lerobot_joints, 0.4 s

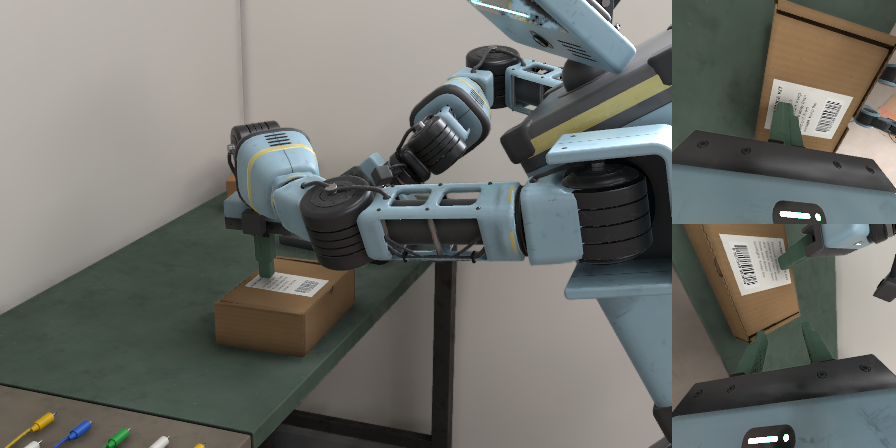R joints 130 36 -104 129 41 -78 10, 530 -99 142, 73 11 -68, 68 0 73, 49. L joints 111 1 -71 55 74 -95 -39, 624 -3 89, 0 -9 -100, -100 -1 0, 0. Torso joints 338. Base. Camera -56 1475 680, 34 -89 -30, -94 -35 -1
{"right_j1.pos": 129.7, "right_j2.pos": 36.0, "right_j3.pos": -103.7, "right_j4.pos": 128.8, "right_j5.pos": 41.0, "right_j6.pos": -77.7, "right_j7.pos": 9.5, "right_grip.pos": 44, "left_j1.pos": 111.3, "left_j2.pos": 1.5, "left_j3.pos": -70.9, "left_j4.pos": 54.6, "left_j5.pos": 73.9, "left_j6.pos": -94.7, "left_j7.pos": -39.2, "left_grip.pos": 0, "t1.pos": 338.5, "forward.pos": 0.0, "left.pos": 0.0, "turn_left.pos": 0.0}

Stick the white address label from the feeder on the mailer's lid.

{"right_j1.pos": 136.2, "right_j2.pos": 48.0, "right_j3.pos": -98.7, "right_j4.pos": 114.5, "right_j5.pos": 76.8, "right_j6.pos": -68.0, "right_j7.pos": -22.2, "right_grip.pos": 54, "left_j1.pos": 108.9, "left_j2.pos": 6.1, "left_j3.pos": -71.8, "left_j4.pos": 67.3, "left_j5.pos": 74.4, "left_j6.pos": -95.5, "left_j7.pos": -31.9, "left_grip.pos": 0, "t1.pos": 336.2, "forward.pos": -0.1, "left.pos": 0.1, "turn_left.pos": 0.0}
